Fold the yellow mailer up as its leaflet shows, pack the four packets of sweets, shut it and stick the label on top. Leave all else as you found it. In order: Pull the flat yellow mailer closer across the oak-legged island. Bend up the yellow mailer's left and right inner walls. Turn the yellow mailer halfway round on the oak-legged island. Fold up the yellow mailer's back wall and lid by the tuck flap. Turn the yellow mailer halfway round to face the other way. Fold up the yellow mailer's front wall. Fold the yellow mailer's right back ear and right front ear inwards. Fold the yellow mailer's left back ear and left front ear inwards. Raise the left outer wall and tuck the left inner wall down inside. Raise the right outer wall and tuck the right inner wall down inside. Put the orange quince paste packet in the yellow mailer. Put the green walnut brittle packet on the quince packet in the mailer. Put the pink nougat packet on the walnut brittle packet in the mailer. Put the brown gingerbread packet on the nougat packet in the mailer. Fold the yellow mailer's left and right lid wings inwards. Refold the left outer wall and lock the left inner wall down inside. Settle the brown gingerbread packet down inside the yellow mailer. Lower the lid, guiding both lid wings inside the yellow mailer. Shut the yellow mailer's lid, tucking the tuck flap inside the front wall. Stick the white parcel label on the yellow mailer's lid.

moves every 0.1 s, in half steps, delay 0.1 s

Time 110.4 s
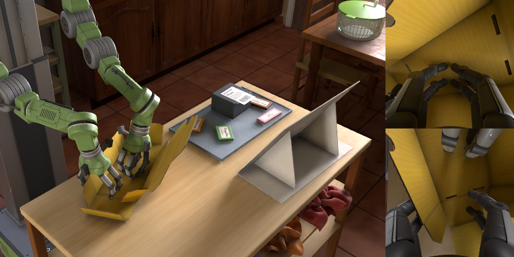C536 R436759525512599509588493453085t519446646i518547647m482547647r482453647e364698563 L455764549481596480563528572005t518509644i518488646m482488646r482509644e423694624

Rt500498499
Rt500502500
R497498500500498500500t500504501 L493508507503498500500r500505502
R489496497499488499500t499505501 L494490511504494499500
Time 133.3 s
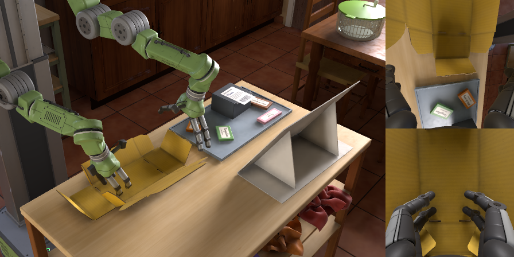C536 R444762533521595521571500430056t519464647i518536647m482535647r482463647e367695562 L497740573476597504433480572126t519601627i518398629m482398629r482603628e452669617

L499546496
Rm500507501 L497544494
L496546496
Rm500508501 L496544496
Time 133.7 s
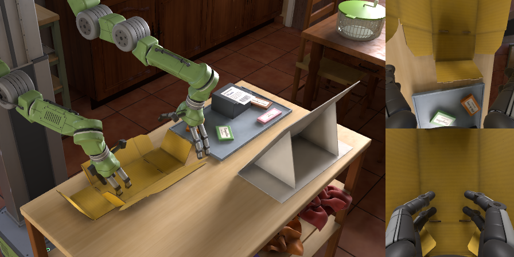C536 R444762533521595521571500430056t519464647i518536647m482535647r482463647e367695562 L496749572476597505433480572126t519601627i518398629m482398629r482603628e452674616

L493542493
L489536486
Rr500505500 L481524477
L471512475
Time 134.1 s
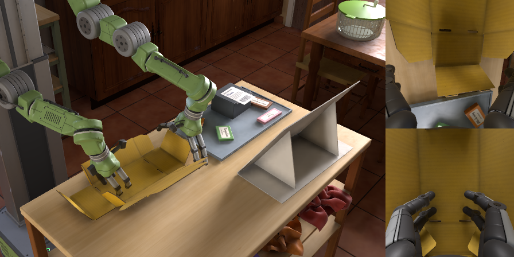C536 R444762533521595521571500430056t519464647i518536647m482535647r482463647e367695562 L494758570476597505433480572126t519601627i518398629m482398629r482603628e452677614

Rm500509500 L469502491
Rm500509501 L470498512
Rr500506501 L472494523
L472492526
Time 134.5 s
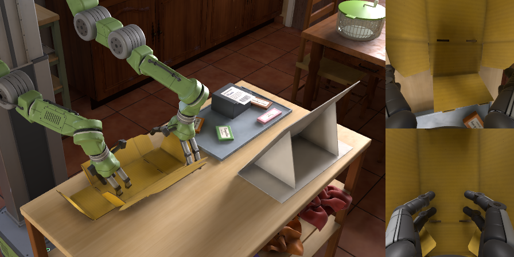C536 R444763533521595521571500430056t519464647i518536647m482536646r482464646e367695562 L488757570477597504433481571126t519601627i518397628m482398629r482603628e446679617

L472492526
L471494525
L474500522500500497500
L478506518495500494500
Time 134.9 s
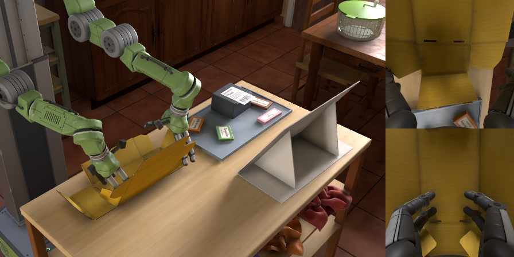C536 R444762533521595521571500430056t519464647i518536647m482536646r482464646e367695562 L482755575479598502432483571126t519601627i518397628m482398629r482603628e439682624

L486516511490500490500i500502502
L493522504486498485500
L497524500484496483500
L497524500484498483500
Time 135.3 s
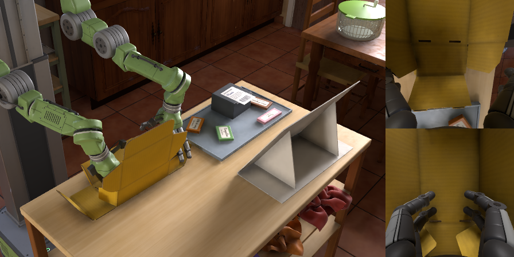C536 R444762533521595521571500430056t519464647i518536647m482536646r482464646e367695562 L481758576488599493430496571126t519601627i518396627m482398629r482603628e430688632

L497516500490500490500i500504503
L500508500497500497500
Li500504503
hold
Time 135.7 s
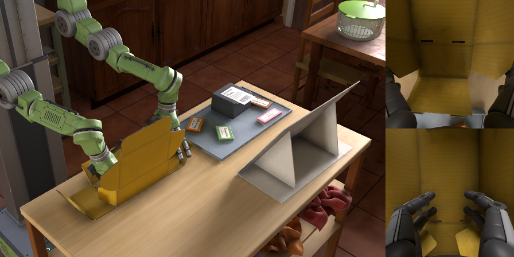C536 R444762533521595521571500430056t519464647i518536647m482536646r482464646e367695562 L481760576494599486429506570126t519601627i518398629m482398629r482603628e426691635

R497516500m500508502
R496502504 L500506500499500499500
R496486507 L501506499497500497500
R497470508m500506501r500502500 L500504500497500497500
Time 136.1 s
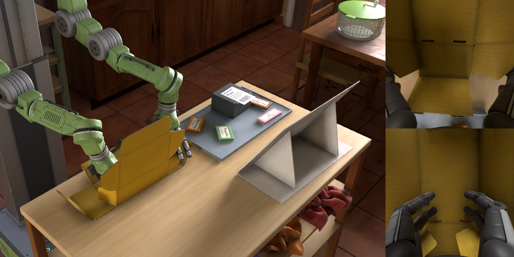C536 R444762533521595521571500429056t519464647i518536647m482540648r482467647e366695563 L481760576495599485429508570126t519601627i518399629m482398629r482603628e426692635

R495456510m500498499r500497500 L499502501496500496500m500503502r500496502
R493438510m500494498r500496499 L499502501i500501500m500510506r500490506
R489424505m500493498 L500500500i500499500m500513508r500487508
R484420498m500496499 L500498497i500499500m500512508r500488508
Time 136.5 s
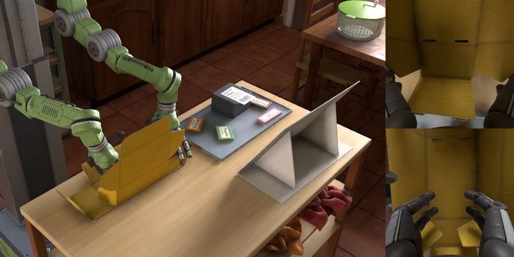C536 R443749535522595521571499429056t519464647i518536647m482538647r482465647e364691564 L482761576497598482429511570126t519601627i518400630m482407634r482594634e425692636

R476428489m500498500 L500496497t500495504i500508506m500503503r500496504
R461452471503500500500r500499500 Li500511507r500499501
R448476453 L499496499t500492506i500513508m500503501r500497501
R442494445503500500500 Lt500492506i500508504m500506502r500494502
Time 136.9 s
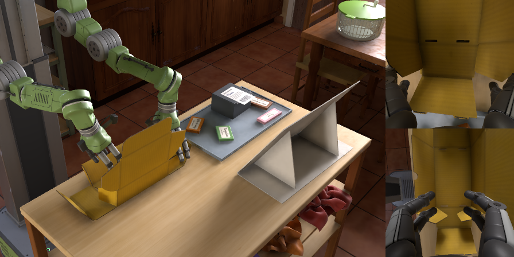C536 R435738529523595522571499429056t519464647i518536647m482536646r482465646e360687563 L482760575497598482429511570126t518598630i518406634m482411638r482588638e425692636

R441502443503500500500 L497498497t500492506i500506503m500506502r500494502
R442506442501500499500 Lt500493505i500506502m500504502r500495502
R441506440501500499500 L500498497i500505502m500503501
R439506442
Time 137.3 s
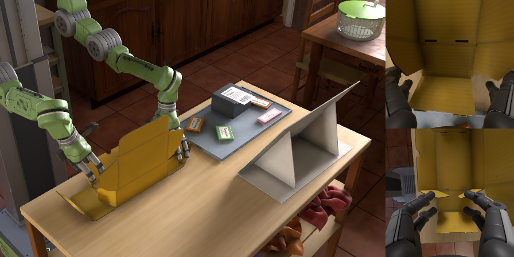C536 R423739517524594524571500429056t519464647i518536647m482536646r482464646e356687559 L482759575497598483430510570126t518592634i518413637m482417640r482582640e425691635

R445504448500500500500 L500498497t500496503m500502501
R465502469e493506484 Lt500496503i500502502r500499501
R488500490 Li500503502
Lm500501501r500498501
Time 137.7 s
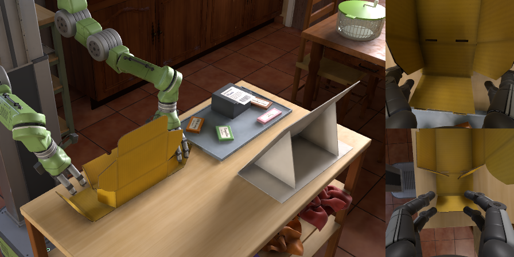C536 R415740509524594524571500429056t519464647i518536647m482536646r482464646e354688556 L482759574497598483430510570126t518591635i518413637m482419641r482581641e426692635

Lt500496503i500504502m500502501r500498501
Lt500496503i500504502r500498501
Lt500495503i500504503m500502501r500498501
Li500504503r500498501
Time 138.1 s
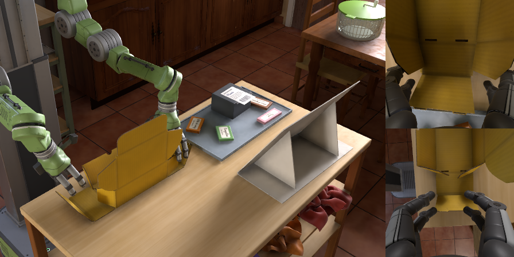C536 R415740509524594524571500429056t519464647i518536647m482536646r482464646e354688556 L482759574497598483429510570126t518590636i518415639m482421642r482579642e426692635

Rt500498499i500502500m500502500r500497500
Rt500492499i500507500m500508500r500492500
Rt500487500i500513500m500513500r500487500
Rt500483500i500517500m500517500r500483500 L499502501
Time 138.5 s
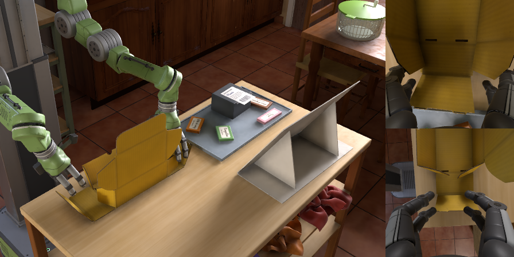C536 R415740509524594524571500429069t519457646i518542647m482543647r482458646e354688556 L482759574497598483429510570126t518588637i518416640m482422642r482578643e426692635

Rt500483500i500518500m500518500r500482500
Rt500485500i500518500m500518500r500481500 Lt500493505i500507504m500505503r500495503
Rt500482500i500518500m500518500r500482500
Rt500482498i500518498m500518498r500482498
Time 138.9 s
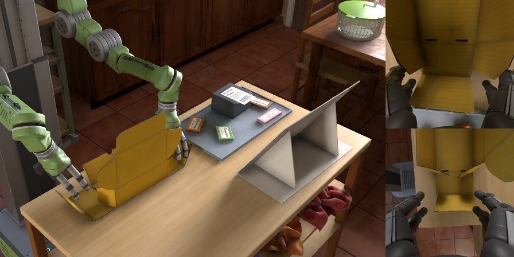C536 R415740509524594524571500429114t519435647i518565647m482566647r482434647e354688556 L482759574497598483429510570126t518585639i518418641m482425644r482575645e426692635

Rt500482494i500518494m500517494r500483494 Lt500491506i500510506m500507504r500493504
Rt500484492i500517491m500517491r500483491 Lt500491505i500510505m500506503
Rt500483489i500518488m500518488r500482488 Li500510505m500506503r500494503
Rt500483487i500520487m500520487r500480487 Lt500493503i500510504m500505502r500495502
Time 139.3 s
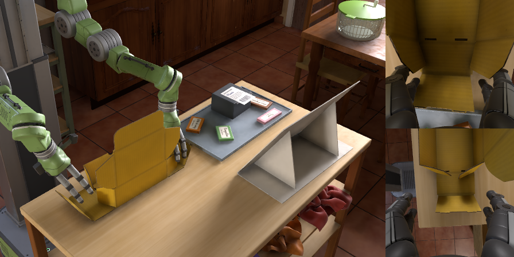C536 R415740509524594524571500429126t519413638i518586639m482587639r482414639e354688556 L482759574497598482429510570126t518578644i518423645m482431648r482568648e426692635

Rt500486489i500516490m500516490r500484490 Lt500494503i500510504m500505502r500495502
Rt500492493 Lt500494503i499511504m500505501r500495501
Lt500496502i499508503m500502500r500498499
Li499506502
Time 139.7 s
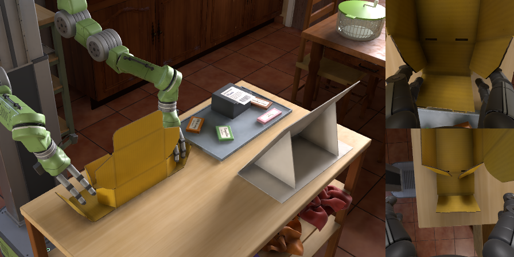C536 R415740509524594524571500429126t519399628i518602629m482603629r482398629e354688556 L482759574497598482429511570126t518573647i518431648m482437649r482563650e425692635

Li499503501m500498499r500502499
Li499502501m500497499r500503499
R500512500504500496500 Lt500500501i499500500m500497499r500504499
R504538496512500489500 Lm500497499
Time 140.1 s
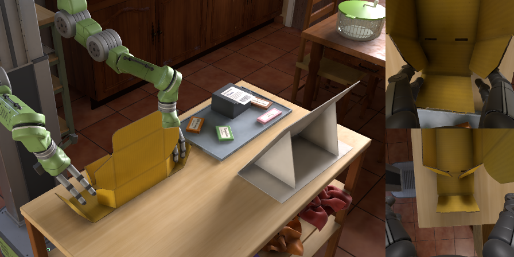C536 R416740509524594524571500429126t519399627i518602629m482603629r482397629e354688555 L482759574497598482429511570126t518572647i518431648m482435648r482565648e425692635

R510560496516500482500 Lr500503499
R514566498519500479500 Lt500499500i500501500m500498499
R520558506520502478500 Lt500499500i500501500
R528542521522502477500
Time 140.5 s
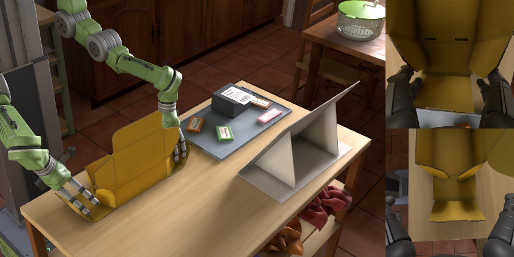C536 R419753509537585538571501429126t519399627i518602629m482603629r482398629e354693550 L482759574497598483429510570126t518573647i518429647m482432647r482568647e425692635

R534528533523500475500 Li500501500
R537520539525500474500 Lm500499500
R534516539522502477500 Li500500501
R529514533512502486500
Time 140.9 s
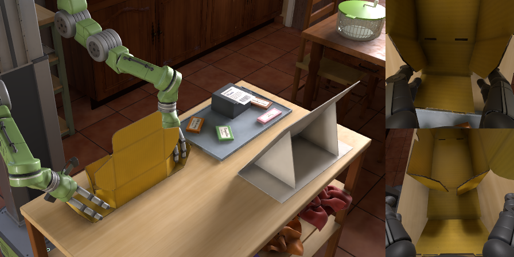C536 R427758516549571550571501429126t519399627i518602629m482603629r482398629e355696548 L482759574497598483429511570126t518573647i518429647m482431647r482568647e425692635

R525514529504500493500
R525514526503500494500
R525512526504500496500 Li500502500
R522512526503500497500 Lr500501500
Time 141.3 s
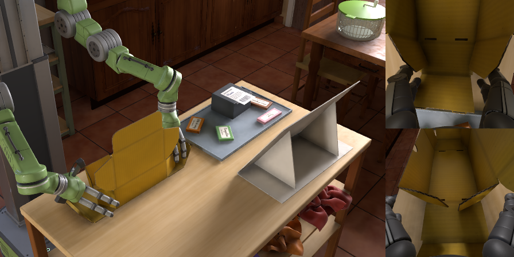C536 R433761522553566553571500429126t519399627i518602629m482603629r482398629e357698549 L482759574497598482429511570126t518573647i518427647m482431647r482568647e425692635

R518508519502502496500t500505504i500494504m500494504r500506504
hold
R501496501500500500500t500505504r500505503
R499492499t500503503i500496501m500497501r500504502
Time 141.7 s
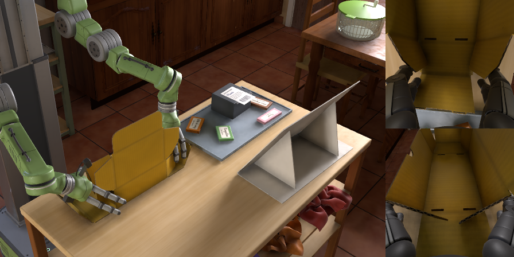C536 R436762525554565554571500429126t519404631i518597633m482597633r482403632e358698550 L482759574497598483429510570126t518573647i518428646m482431647r482569647e425692635

R497494497t500505504i500492504m500492504r500504502
R497496497t500505504i500496502m500496501r500505502
R497496497t500505504i500495504m500496502r500505503
R497496497t500499500m500497503r500505504
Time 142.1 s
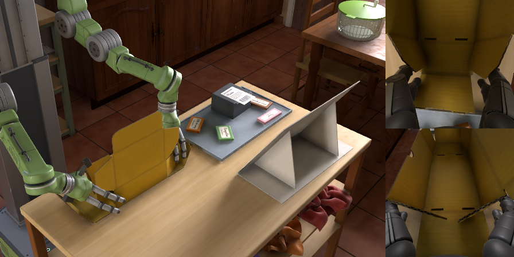C536 R436762524554565554571500429126t519408635i518591635m482591635r482408635e358698549 L482759574497598483429510570126t518573647i518428646m482431647r482569647e425692635

R499496499t500503502i500493504m500493505r500506504
R499496499t500504502i500492504m500491505r500506504
R499496499t500509505i500489505m500488506r500510505
R499496499t500506503i500493503m500493503r500506503
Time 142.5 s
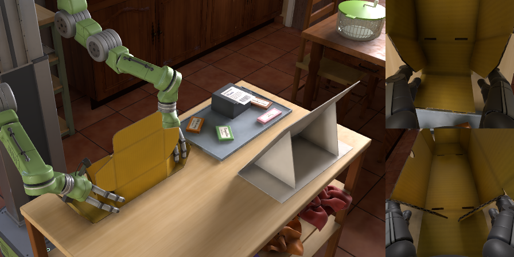C536 R435761523554565554571500429126t519412637i518584640m482584640r482414639e358697549 L482759574497598483429511570126t518573647i518428646m482431647r482569647e425692635

R499496499m500496502r500504502
R499496499t500502502i500497502m500498501r500502501
R499496499
Rt500502502i500497502m500498501r500502501
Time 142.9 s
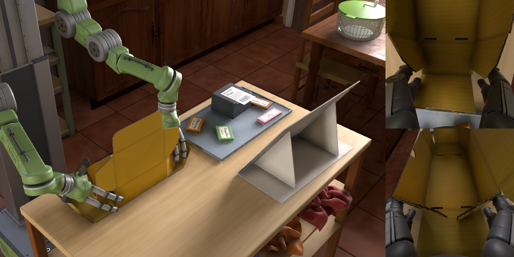C536 R435761522554565554571500429126t519416640i518579642m482578643r482420642e358697548 L482759574497598483429511570126t518573647i518428646m482431647r482569647e425692635

Rt500507504i500493504m500494504r500507504
Ri500493504m500494504
R499498501t500507503i500492504m500494503r500506503
Rt500507504i500491504m500493503r500507503
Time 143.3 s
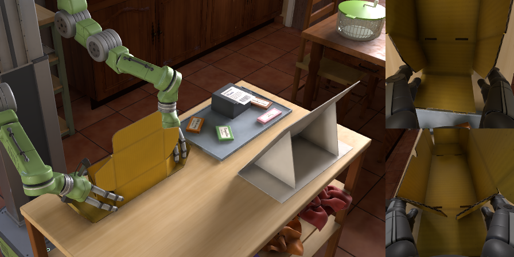C536 R435760522554565554571500429126t519421643i518576645m482572646r482426646e358697548 L482759574497598483429511570126t518573647i518428646m482431647r482569647e425692635

Rt500508504i500490504m500493503r500507503
Rt500508504i500489504m500492503r500508503 Lt500504498i500495499m500492498r500508498
Rt500505502i500492503m500497501r500505502 Lt500510494i500488494m500487494r500514494
Ri500495502m500499500r500502501 Lt500513492i500483490m500485492r500515492
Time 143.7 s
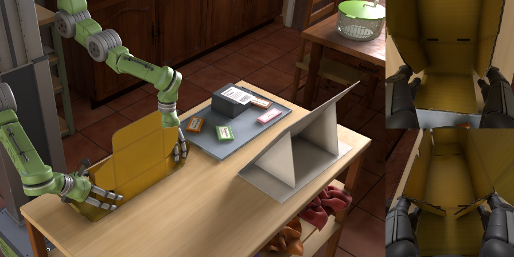C536 R435760522554565554571500429126t519425645i518573646m482567649r482431648e358697548 L482759574497598483429511570126t518575646i518425646m482427646r482573646e425692635

Rt500503502i500497502m500501500r500500501 Lt500509494i500485490m500490494
Rt500502501i500498501m500502499r500499500 Li500494496
Rm500503499r500498499 Li500501501
Ri500497501m500503499r500498499
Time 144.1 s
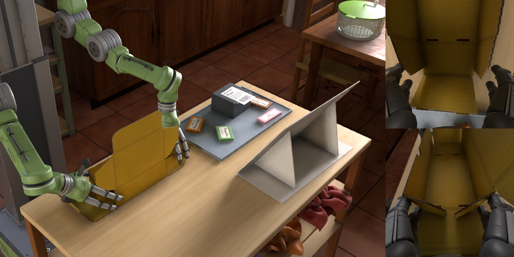C536 R435760522554565554571500429126t519424645i518575646m482568648r482430648e358697548 L482759574497598483429510570126t518586639i518410637m482415640r482585639e425692635

Rt500502501i500497502m500503499r500497499 Lt500493505i500503502m500502502r500500501
L499498499t500489508i500507505m500507505r500494505
L499496496501498501500t500489507i500512507m500512507r500489507
L499496493501498504500t500490503i500513507m500514505r500487506
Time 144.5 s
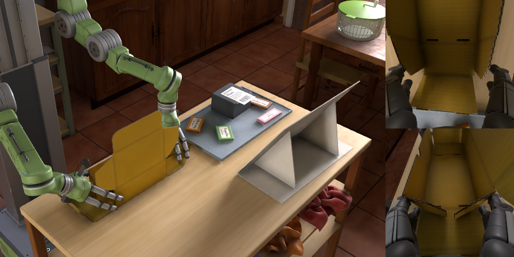C536 R435760522554565554571500429126t519423645i518576646m482571647r482427647e358697548 L482759574497599483429510570126t518576646i518418642m482420644r482581643e426692635

Rm500501500r500499500 L499496493t500492501i500501501m500514503r500486504
Ri500496501 L499496496500500503500m500511501r500489501
L497496497500500503500t500499500m500511500r500489501
L497496494501500504500t500498500m500512500r500488500
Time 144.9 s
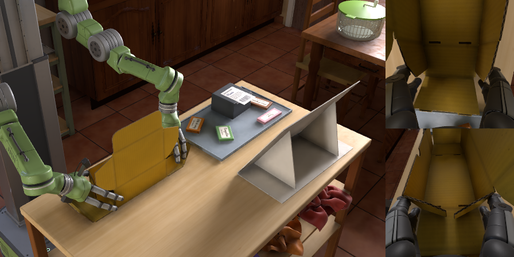C536 R435760522554565554571500429126t519423645i518575646m482572647r482426647e358697548 L482758572495598483428508569126t518569647i518420644m482435647r482567647e427691633

L499496493t500496500m500512500r500488500
L499496493500500503500t500490500m500512500r500489500
L497496494500498503500t500503500m500512500r500488500
Lm500512500r500488500
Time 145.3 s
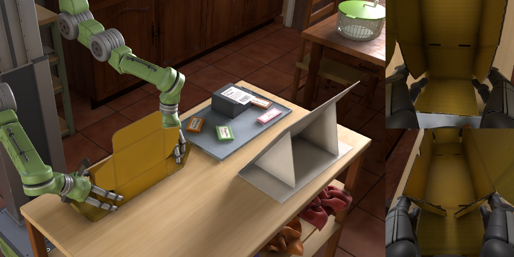C536 R435760522554565554571500429126t519424646i518575646m482572647r482426647e358697548 L482758570492598484428506569126t518564647i518419643m482451647r482551647e429690632

L499498499499500501500m500512500r500488500
Lm500512500r500488500
L499498501499500501500m500512500r500488500
Lm500505500r500490500
